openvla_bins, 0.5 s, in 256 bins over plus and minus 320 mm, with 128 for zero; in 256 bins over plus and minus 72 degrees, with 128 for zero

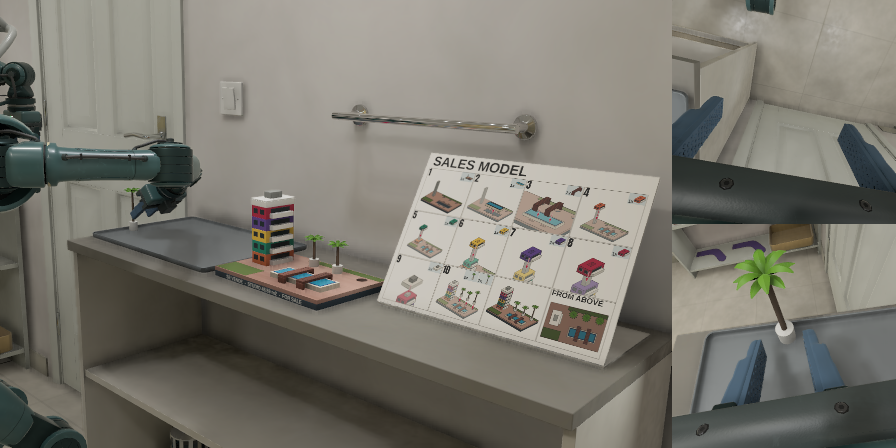R -492 -29 1827, -66 46 60, 60 -15 78, 36. L -788 -165 1817, -2 98 21, -74 -15 66, 110. Base. Camera 1216, 2 -98 -21

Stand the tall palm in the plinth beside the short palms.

121 133 135 128 128 128 84 128 128 128 128 128 128 255 128 128 128
